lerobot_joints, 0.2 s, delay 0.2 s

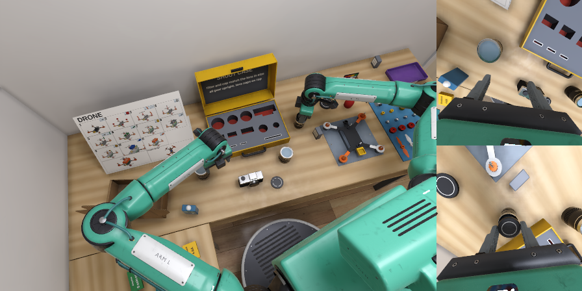R joints 66 56 -76 106 -105 87 4, 551 -306 87, 0 0 -100, -70 71 0, 46. L joints 99 35 -109 112 -89 74 -105, 521 126 153, 1 0 -100, 0 -100 0, 77. Torso joints 654. Base. Camera 189 226 1097, 39 -14 -91, -49 -87 -8
{"right_j1.pos": 65.8, "right_j2.pos": 56.1, "right_j3.pos": -76.5, "right_j4.pos": 106.4, "right_j5.pos": -104.9, "right_j6.pos": 87.2, "right_j7.pos": 4.4, "right_grip.pos": 41, "left_j1.pos": 99.1, "left_j2.pos": 35.4, "left_j3.pos": -109.0, "left_j4.pos": 111.9, "left_j5.pos": -88.7, "left_j6.pos": 74.4, "left_j7.pos": -105.0, "left_grip.pos": 70, "t1.pos": 654.3, "forward.pos": 0.0, "left.pos": 0.0, "turn_left.pos": 0.0}

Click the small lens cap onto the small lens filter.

{"right_j1.pos": 65.1, "right_j2.pos": 56.1, "right_j3.pos": -76.8, "right_j4.pos": 106.0, "right_j5.pos": -105.8, "right_j6.pos": 85.9, "right_j7.pos": 4.1, "right_grip.pos": 32, "left_j1.pos": 99.0, "left_j2.pos": 35.4, "left_j3.pos": -109.0, "left_j4.pos": 111.8, "left_j5.pos": -88.7, "left_j6.pos": 74.4, "left_j7.pos": -105.0, "left_grip.pos": 70, "t1.pos": 654.3, "forward.pos": 0.0, "left.pos": 0.0, "turn_left.pos": 0.0}
